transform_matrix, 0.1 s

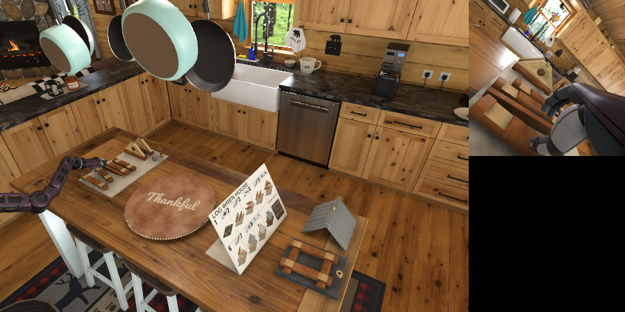R 524 -589 991, 22 -31 -92, 53 -76 38, 39, tips 13 14 104, 20 65 105, 5 65 105, -8 34 56, -18 33 51. Base. Camera -984 -1106 2043, 80 -15 -58, -19 -98 -1
matrix: 0.820 0.529 0.220 0.524 0.573 -0.758 -0.311 -0.589 0.002 0.381 -0.925 0.991; gripper: 0.039; thumb: 0.013 0.014 0.104; index: 0.020 0.065 0.105; middle: 0.005 0.065 0.105; ring: -0.008 0.034 0.056; little: -0.018 0.033 0.051
base: 0.000 0.000 0.000

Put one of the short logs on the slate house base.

matrix: 0.820 0.531 0.215 0.524 0.573 -0.759 -0.308 -0.589 0.000 0.376 -0.927 0.972; thumb: 0.013 0.013 0.104; middle: 0.005 0.064 0.105; ring: -0.008 0.034 0.055
